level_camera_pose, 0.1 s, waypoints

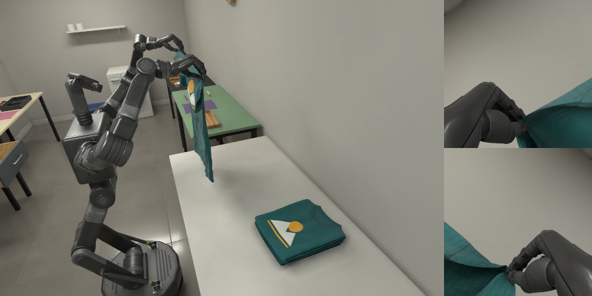R -99 265 1056, 67 67 31, 61 -74 29, 0, tips 16 37 125, 21 50 126, 8 49 126, -11 42 119, -28 49 109. L -241 240 1521, 74 67 6, -67 74 -6, 0, tips 15 -40 125, 22 -51 126, 4 -49 126, -12 -47 122, -28 -49 109. Base. Camera 1817, -4 50 87, 100 7 0
R475566514567567531561426529000t500500500i500500500m500500500r500500500l500500500 L440560630574567506433574494000t500500500i500500500m500500500r500500500l500500500 B500500500

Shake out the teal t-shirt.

R475566514567567531561426528000t505542477i497477488m497489494 L440560630574567505433574493000t505460477i497524488m501512493l500499500
